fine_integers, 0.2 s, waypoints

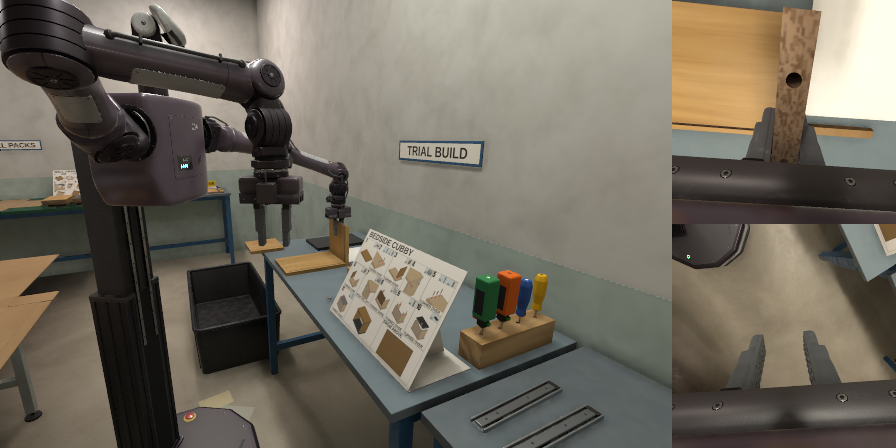R 444 -289 367, 0 0 -100, 100 0 0, 36. L 491 610 133, 0 0 -100, 87 50 0, 16. Base. Camera 621 -910 556, -9 97 -24, 100 9 0
44379,-28868,36733,-22221,-22199,-9,3600,49104,60995,13290,15773,27165,-2,1582,0,0,0

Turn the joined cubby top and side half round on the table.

44404,-28893,36728,-22225,-22202,-15,3600,49034,60859,13185,15725,27224,-63,4380,-3,3,5
